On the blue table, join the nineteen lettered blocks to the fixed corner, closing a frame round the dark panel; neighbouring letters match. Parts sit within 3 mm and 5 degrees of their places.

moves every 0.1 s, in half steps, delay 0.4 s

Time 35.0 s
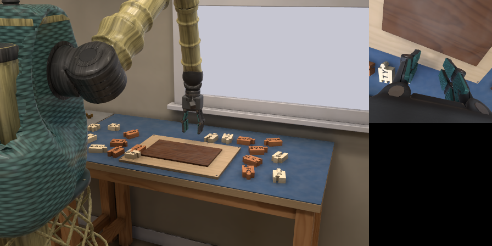C519 R513650665500600499405500531055e501489605

R578518528501498497500
R559524524
R536526517502498499500
R519526509
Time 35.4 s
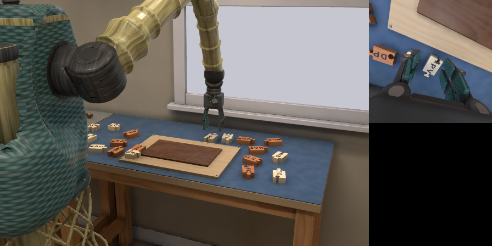C519 R536650673499600499404500529055e514499602

R508518503
R501508502
R498502501
hold
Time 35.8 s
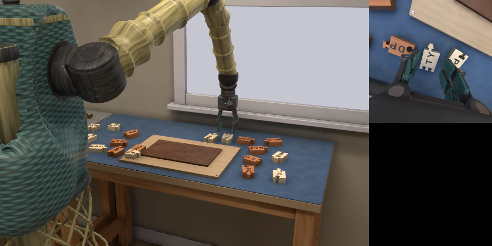C519 R547655678500600499404500527055e519509603

hold
R495504502
R491510504
R493512503
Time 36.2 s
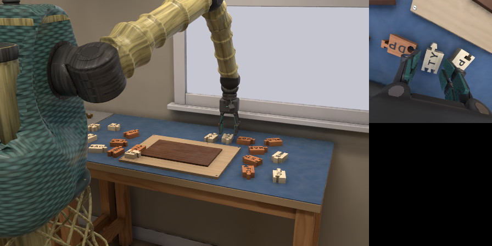C519 R548657678500600500404500527055e520510604

R496514502
R498518501
R500522500
R500518500
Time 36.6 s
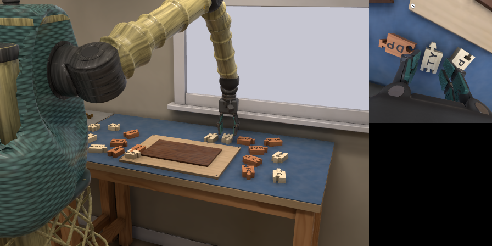C519 R547659679500600500404500527055e519511605

hold
hold
R499498498499500498460
R499500498499500498460
